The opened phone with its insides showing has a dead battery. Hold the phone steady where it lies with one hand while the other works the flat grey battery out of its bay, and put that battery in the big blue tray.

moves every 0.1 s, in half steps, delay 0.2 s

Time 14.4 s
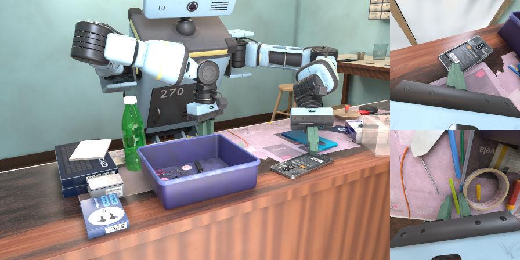C519 R504593490501600500429500429018e433515470 L572589457484562423402501521000e617545566

hold
hold
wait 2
R501502498502500501482 L503534503
hold
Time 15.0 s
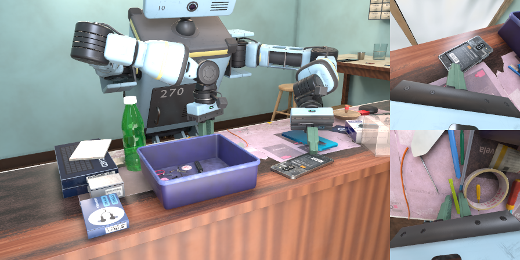C519 R504593490500600500429500429018e433515470 L572589456484562423402501521000e617545566

hold
hold
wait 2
R503496497
R503484499
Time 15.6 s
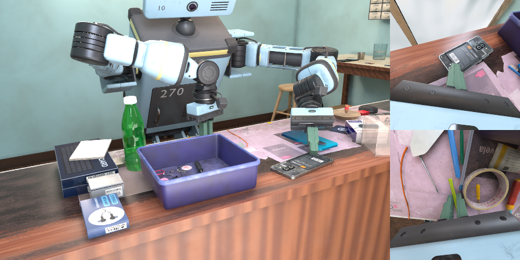C519 R504593490500600500429500429009e433515470 L572589456484562423402501521000e617545566

R503470499
R503456497
R503460497
R501482498
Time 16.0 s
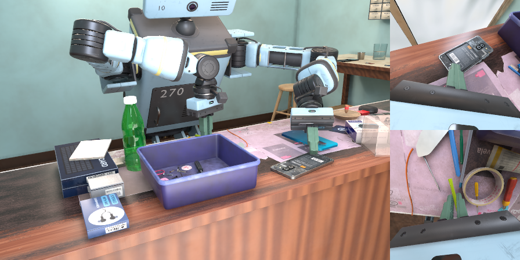C519 R504588491500600500429501429009e432514471 L572589456484562423402501521000e617545566

hold
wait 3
R503504497
hold
hold
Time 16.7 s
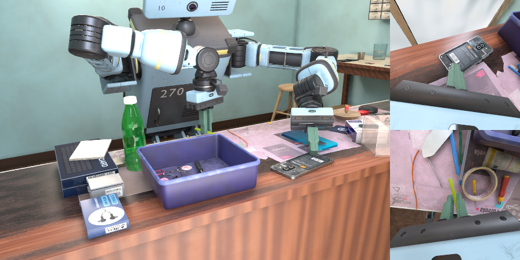C519 R504584490500600500429501429009e431511471 L572589457484562423402501521000e617545566

R501502496
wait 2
R509474493500498500500
R516450484498494499500
R523450476491476497500
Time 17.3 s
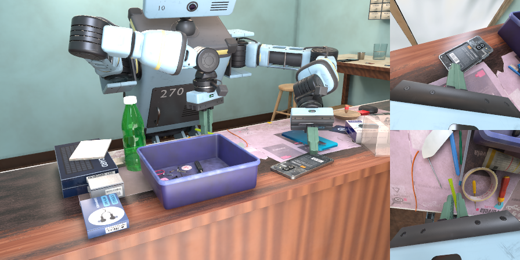C519 R504584490500600500429501429009e432512471 L572589457484562423402501521000e617545566

R528462469486456493500e506480508
R533468465481446493500
R537470460479446493500
R543472456479446495500
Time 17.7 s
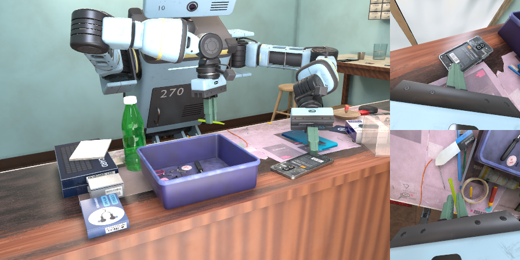C519 R509574486504600494444497417009e432507473 L572589457484562423402501521000e617545566

R546476453478446497500
R549478449475446500500
R551480446474448502500e523494506
R553484444474448502500e525494507
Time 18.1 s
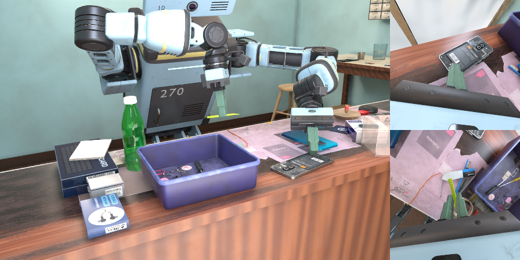C519 R518567477513597482481484403009e435506474 L572589456484562423402501521000e617545566

R554486443472448503500
R556488441471450505500
R556492441470450507500
R556496441469450510500
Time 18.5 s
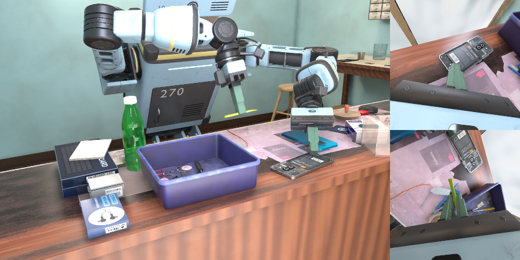C519 R529563465521593469520464409009e441506475 L572589457484562423402501521000e617545566

R556498441466452512500
R554500443466454512500
R553504444466454513500
R550510448465456515500
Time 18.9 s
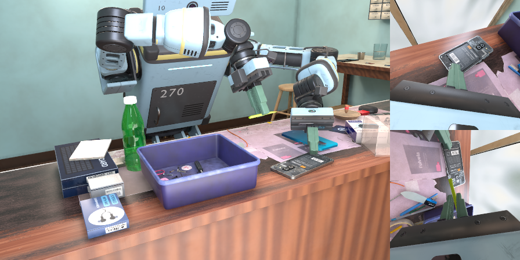C519 R541561452529585457554448433009e449508476 L572589457484562423402501521000e617545566

R549514449464456517500e533510509
R546518453464458517500
R543520456462460518500
R539526461461462520500
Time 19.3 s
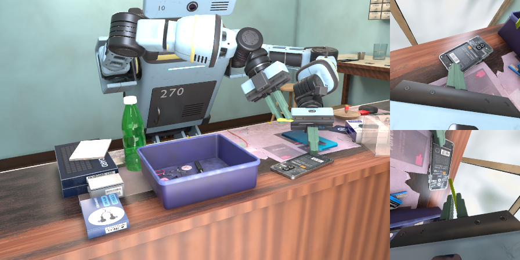C519 R552563441536576446577443471009e456511477 L572589457484562423402501521000e617545566

R534530463461462520500
R530538468462466523500
R524544472466472520500
R519548483479482512500
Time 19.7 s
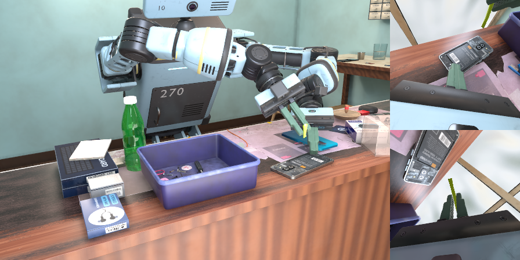C519 R561567432543565437588453512009e463515479 L572589457484562423402501521000e617545566

R510546491
R505528493 L501534503
R501512496
hold
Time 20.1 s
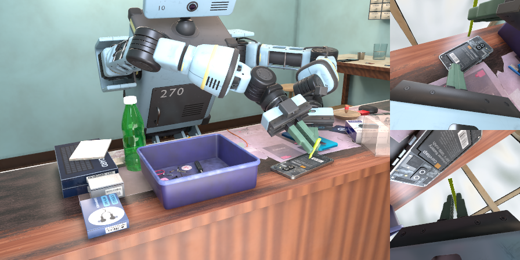C519 R564576429546558433589466531009e467522479 L572589457484562423402501521000e617545566

hold
R503504499
R504506499
R506510500
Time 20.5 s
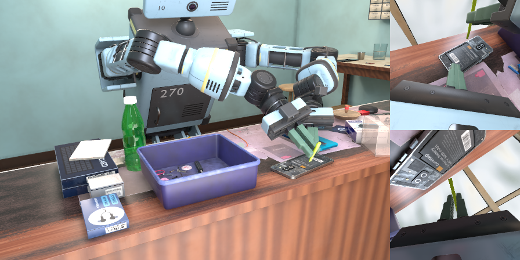C519 R564578428546558433589466531009e467522479 L572589456484562423402501521000e617545566

R508512501
R509512499
R509512499
R506512500
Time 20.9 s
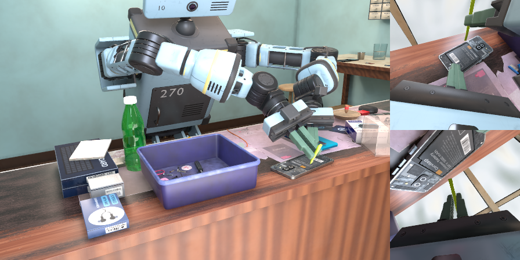C519 R566580429546558433589465531009e468523480 L572589456484562423402501521000e617545566

R506512500
R505512498
R503514497
R503514499
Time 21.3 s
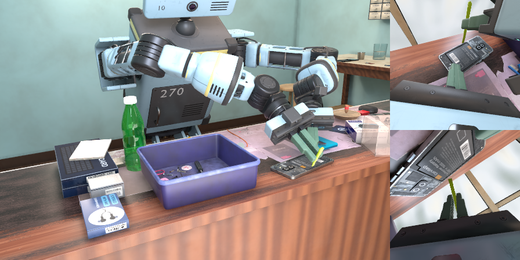C519 R567582429546558433589465531009e470525480 L572589456484562423402501521000e617545566

R503514499
R503502499
hold
R501502498
